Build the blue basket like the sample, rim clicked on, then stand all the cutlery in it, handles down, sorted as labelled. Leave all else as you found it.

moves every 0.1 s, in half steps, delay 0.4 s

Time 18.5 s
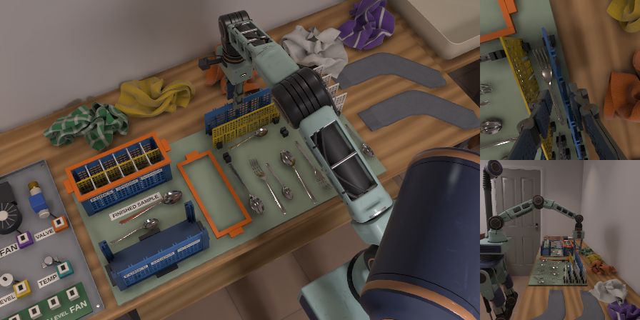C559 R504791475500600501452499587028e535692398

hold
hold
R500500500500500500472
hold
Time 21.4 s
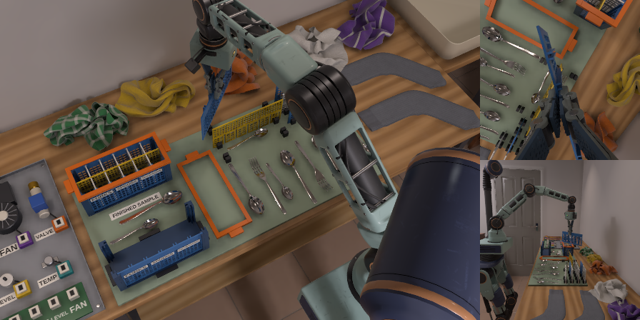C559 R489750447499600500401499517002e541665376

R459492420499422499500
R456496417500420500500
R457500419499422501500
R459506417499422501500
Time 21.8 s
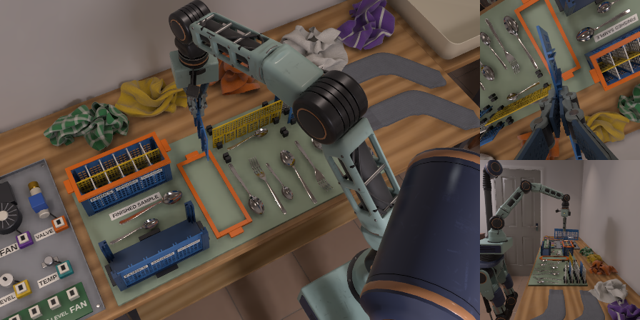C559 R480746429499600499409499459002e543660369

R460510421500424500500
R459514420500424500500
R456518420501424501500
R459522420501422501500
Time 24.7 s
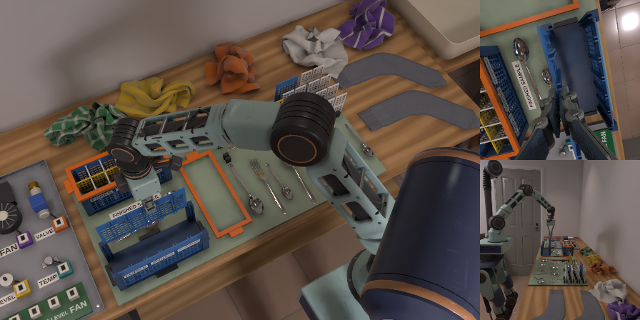C559 R454772380500600500548500412002e532665362

R500564500
R500562500
R503554500
R503542500
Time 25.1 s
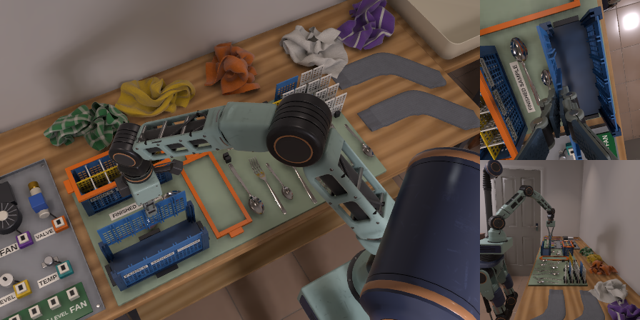C559 R454779380500600501548500412002e529668364

R500528500
R500516500
R500508500
hold
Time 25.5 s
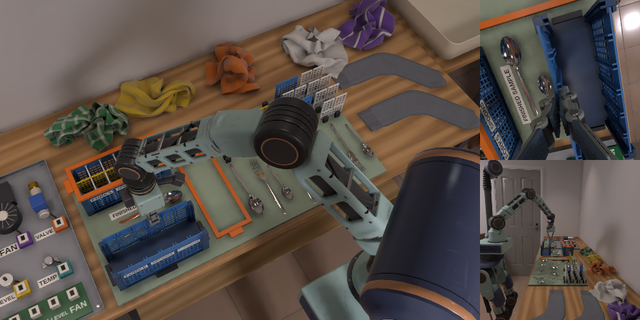C559 R454792380500600500548500412002e525673365

hold
R500502500500500500522
hold
hold
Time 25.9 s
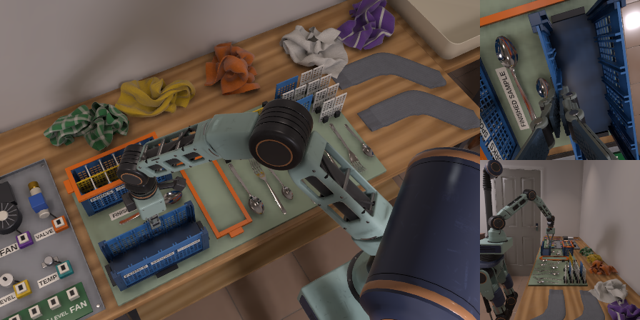C559 R454795380500600501548501412002e524674366

hold
hold
hold
R500490500
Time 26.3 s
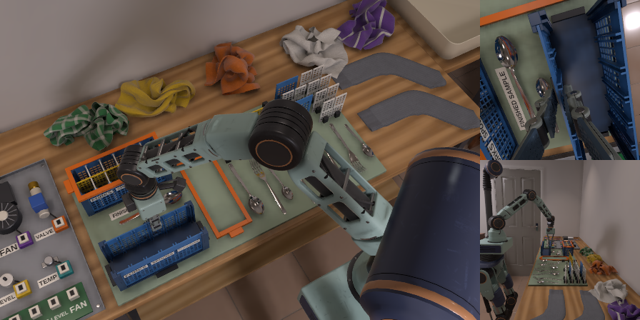C559 R454795380500600501548501412026e524674366

R500474500
R503454503
R506434511
R522440536
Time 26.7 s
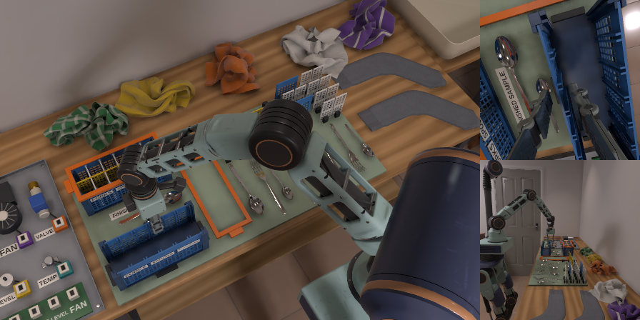C559 R454794381500600501548501412028e524673366

R545472573499500499500
R565498601
R573506611497500497500e533494541
R578506610e535498542
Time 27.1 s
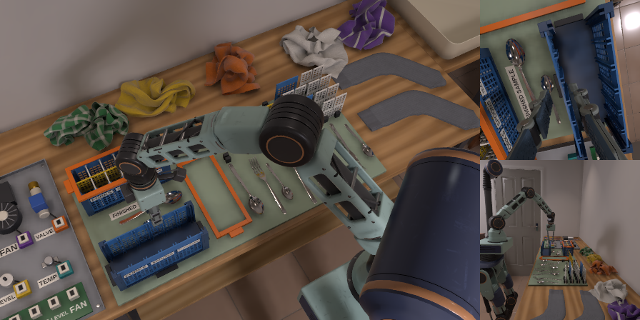C559 R456782384500600501548501412028e530668365

R581506610499502499500e538500545
R584506607
R586504604
R589504599
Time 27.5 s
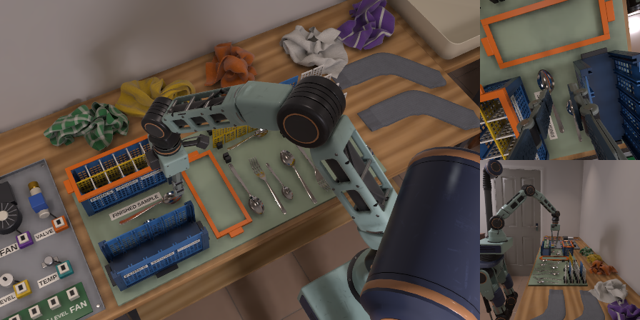C559 R472783407501600499548499413028e538666375

R593504600500500500500
R596506597
R599506594
R600504589
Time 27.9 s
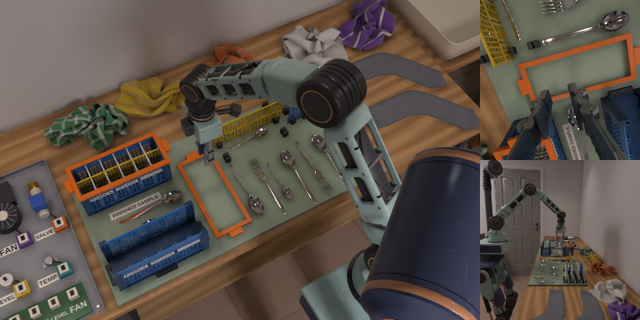C559 R491784430501600499548498412028e547666384

R602502586501500501500
R608502583
R609502579503500500500
R606500574
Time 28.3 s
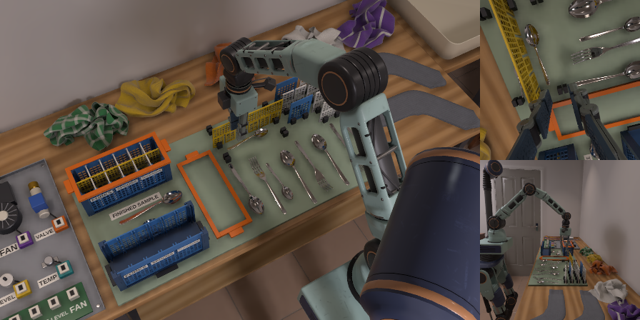C559 R512785450501600498548498412028e558668393

R599500567503498500500
R587502556
R572502546503500500500
R551502533
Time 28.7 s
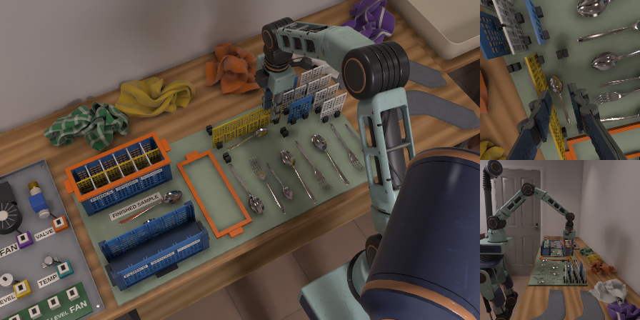C559 R536785468500600499548499412028e569671400

R531500520
R515500511
R504500504
hold
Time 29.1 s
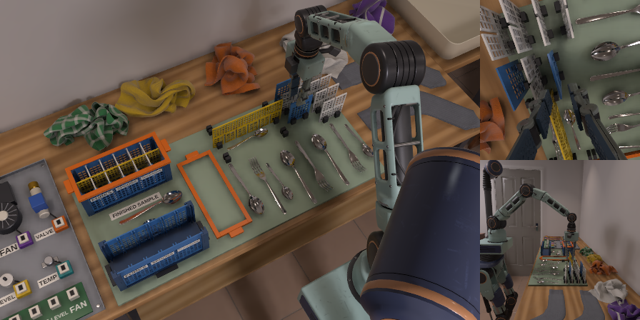C559 R552785478500600500548500412028e577674404

hold
R500510500
R500524500
R500538500
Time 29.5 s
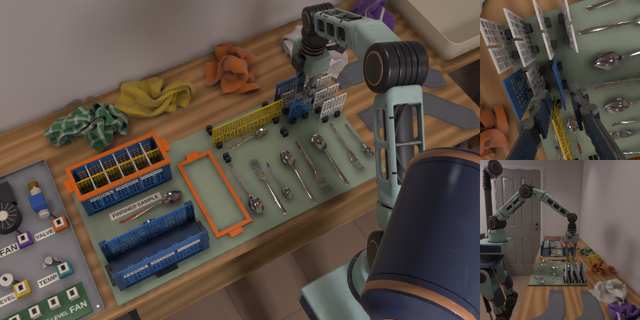C559 R554785479500600501548501412028e578675405

R500544500
R500536500
R500522500
R500510500
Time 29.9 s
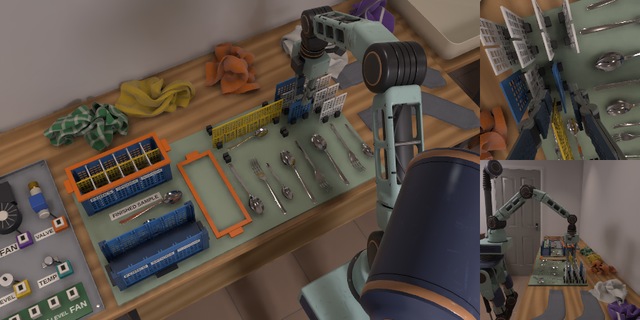C559 R554790479500600500548500412028e577677406

hold
hold
hold
R500498500501500499472
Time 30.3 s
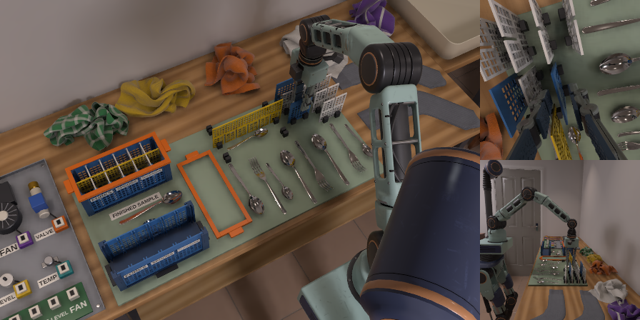C559 R554796479500600501548501412028e577679408

hold
R500500500
hold
hold
hold
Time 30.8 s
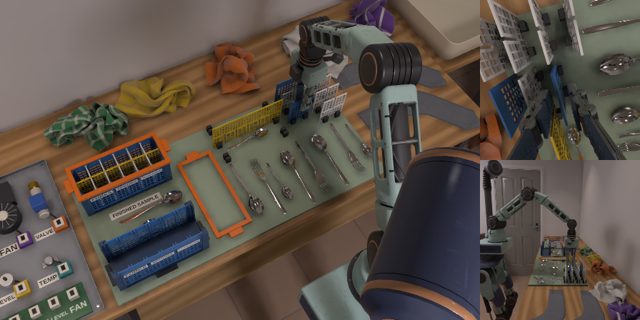C559 R554795479501600501548501412015e577679408

hold
hold
hold
hold
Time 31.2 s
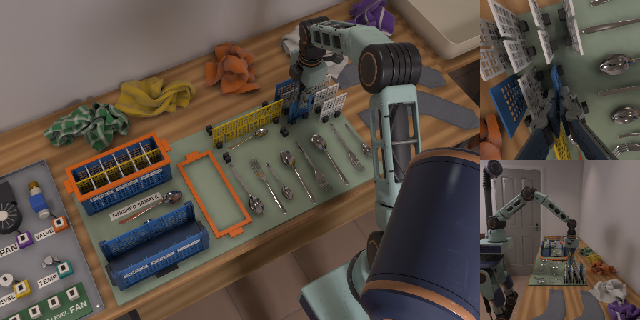C559 R554796479501600501548501412002e577679408

R500484500
R500466500
R497444500500498500500
R490430496499496501500
R462432479497488500500
R433446461499480499500
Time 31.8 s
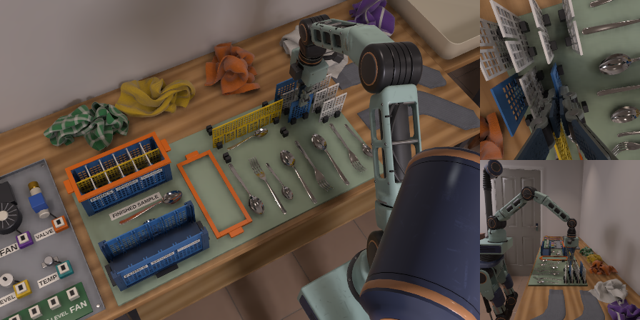C559 R554792479501600501548501412002e577677407

R407456448499472499500
R396460442497468500500
R395464438497468500500
R393468436499468501500
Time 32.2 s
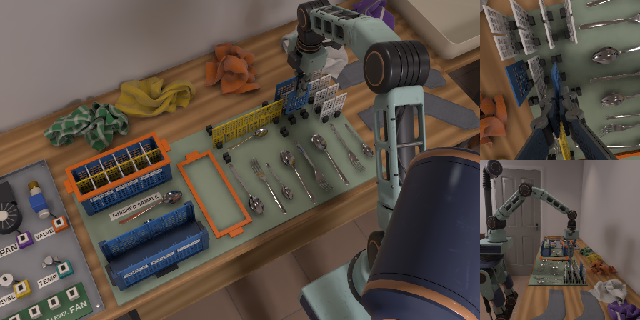C559 R547778475500600501556500417002e575671401

R394468432499468501500
R397470429497466500500
R400472426499468499500
R398476422500468500500
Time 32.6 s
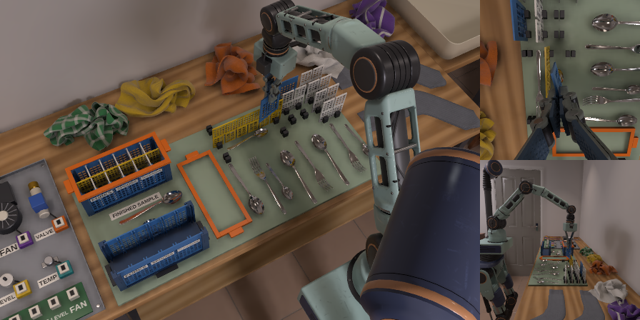C559 R523770462501600500574500433002e567666394

R402478420499468501500e459494471
R406480419499468501500e459498474
R406482416499468501500
R407486409500468500500
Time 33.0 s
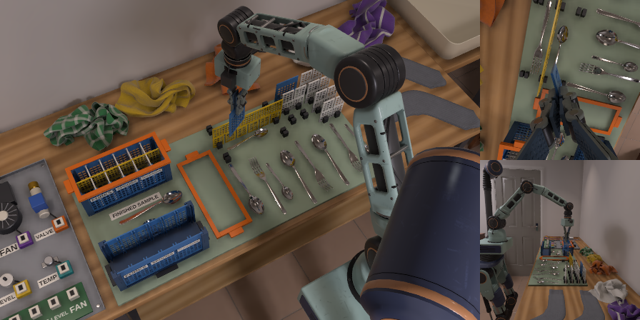C559 R501764445501600500589499454002e559664388

R410488406500468500500
R413490406499468501500
R417494404499468501500
R418498402500470503500
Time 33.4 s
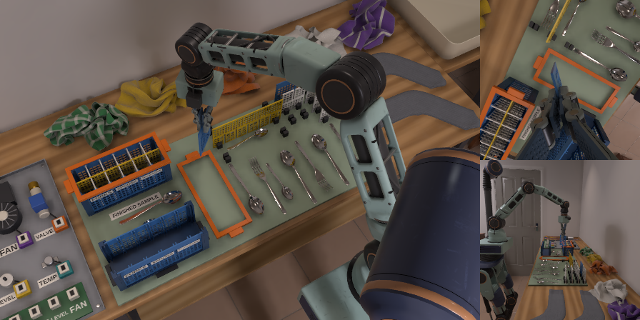C559 R480760427501600500597499476002e550664383

R421498397500468503500
R425500395500468500500
R428506395500470500500
R429510391500470503500
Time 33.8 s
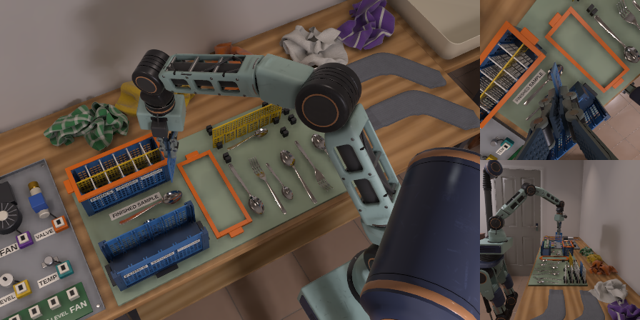C559 R461758405501600500600499500002e541666378

R433510389500470503500
R437510387500470503500
R442512397500472503500
R453514412500476503500
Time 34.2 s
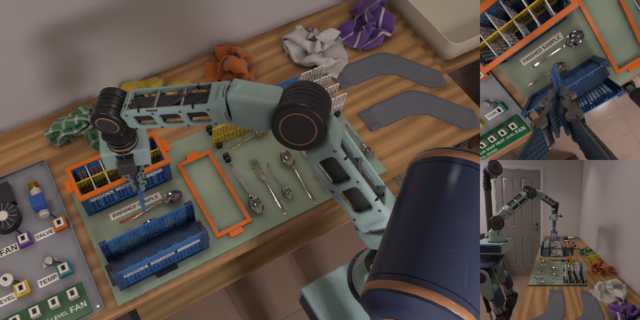C559 R445759382501600501597499524002e530671371

R464520433500482503500
R475526456500488503500
R487524478499494501500
R497520495
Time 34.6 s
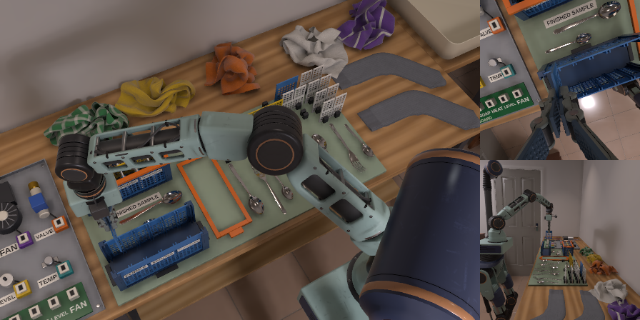C559 R433762360499600501590500543002e519677363

R500512500
R501504501500500500500
hold
hold
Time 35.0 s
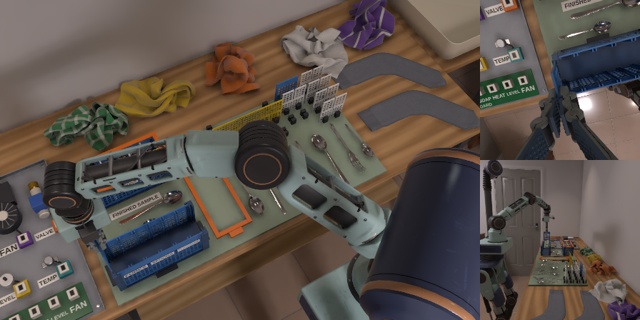C559 R429767354499600501587501548002e516681360

hold
R499504501
R500510503501500499500
R500512503
R500512500
R500510500
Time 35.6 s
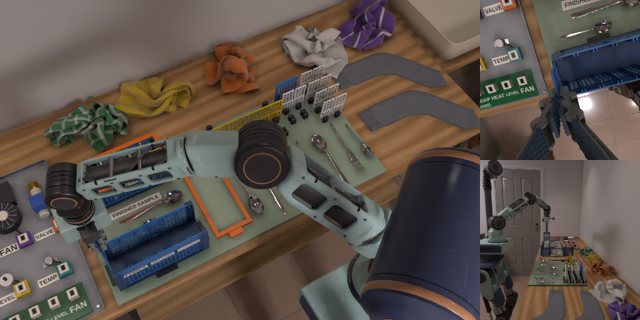C559 R429768354499600501587501549002e516681361

R500510500
hold
hold
hold
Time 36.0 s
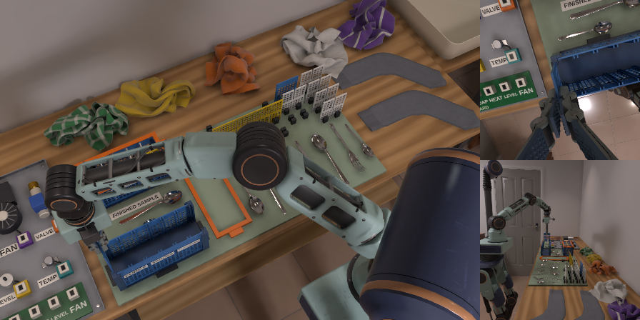C559 R429770354499600501587500549002e515682361

R500512500
R500528500
R500546500
R500558500
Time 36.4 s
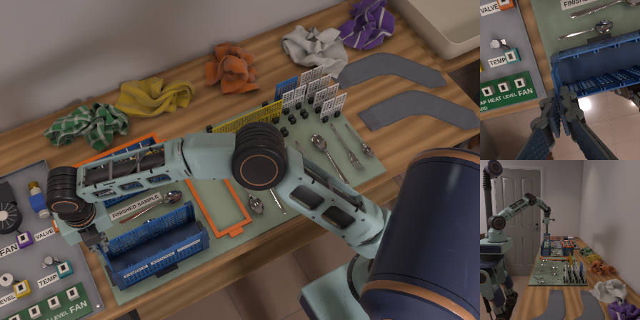C559 R429771354499600501587500549002e515682361

R501564501
R501562501
R500554500
R500542500
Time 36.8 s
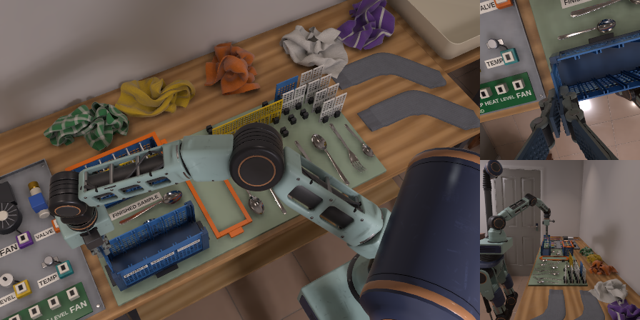C559 R429779354499600501587500549002e513685361

R500530500
R500516500
R500508500
hold
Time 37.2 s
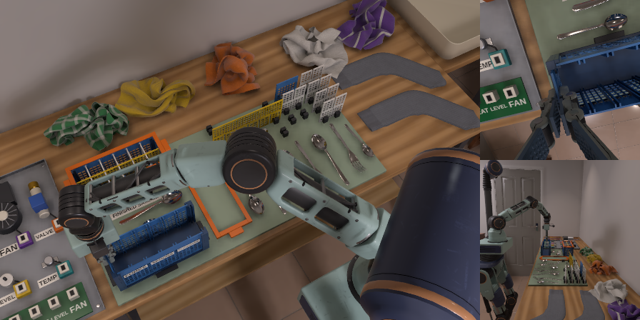C559 R429791354499600501587500548002e511690362

hold
R500500500500502500522
hold
R500500500500500500500
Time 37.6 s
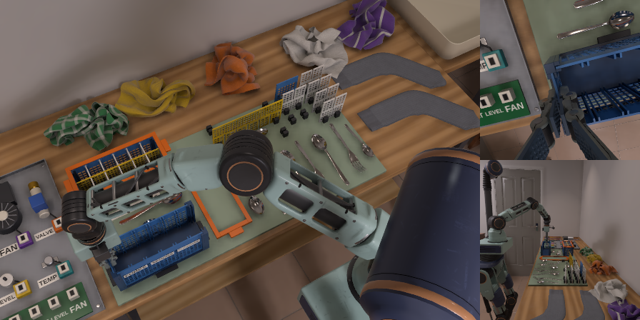C559 R429794354499600501587500549002e510691362

hold
R500500500
hold
R500492500
R500474500
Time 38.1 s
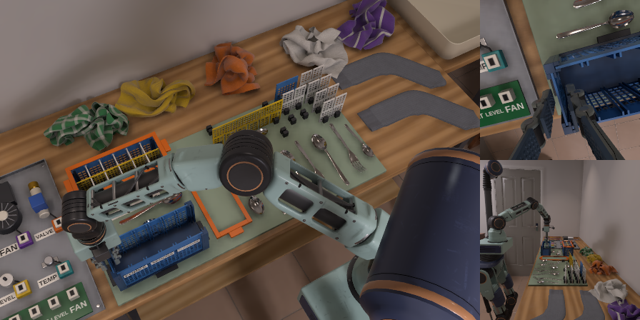C559 R429794354499600501588500548028e510691362

R502452504
R505434512500502500500
R516442539500512500500
R534470579499522499500
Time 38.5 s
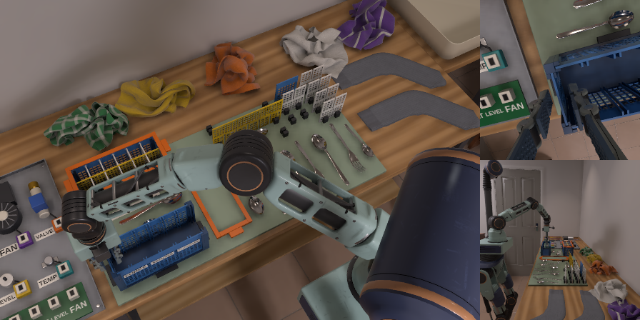C559 R429793354499600501588500548028e511690362

R547496609497530497500
R553506620497534497500
R556506623500534497500
R558506621500534497500
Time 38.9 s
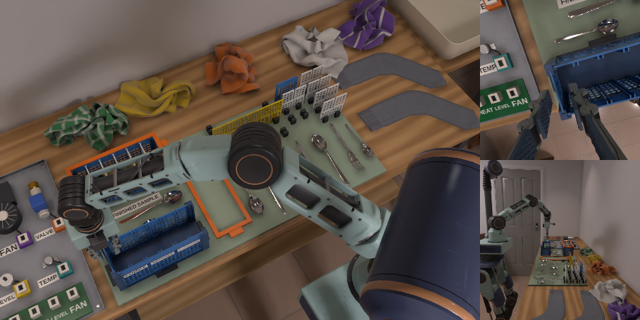C559 R432781360499600502590500543028e517683366

R560506621500534497500
R565506620499534499500
R569506615500534500500
R573506614501532499500
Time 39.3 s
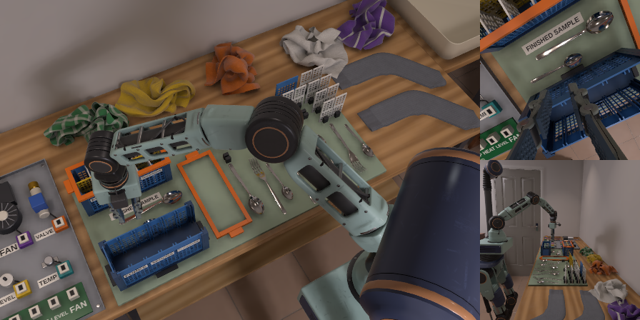C559 R444782386501600500598499519028e525680377

R574504609501532499500
R577502609500532500500
R582502609500532500500
R584504605501532499500
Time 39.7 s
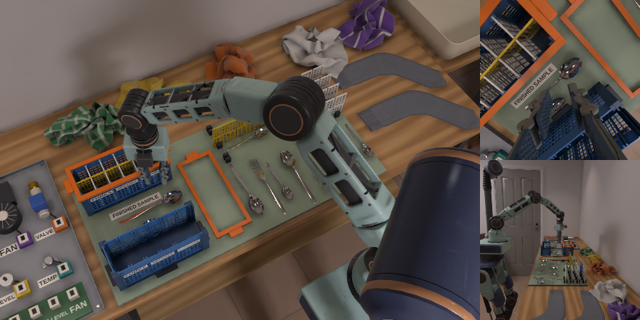C559 R459784413501600499600499493028e534679387

R585504603501532499500
R588502600500532500500
R593502600500532500500
R594502595501532499500
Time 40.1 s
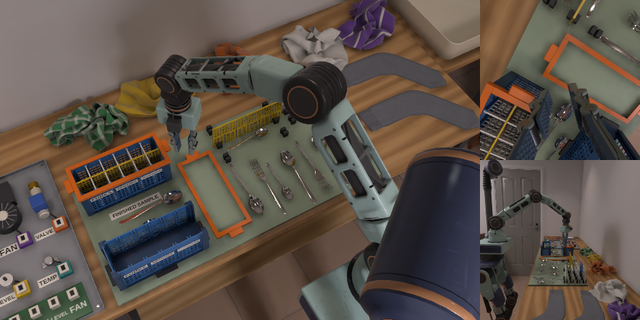C559 R476784437501600498595499469028e544679395

R597502592501532499500
R601502591503532500500
R601502588503532500500
R604500585503532500500
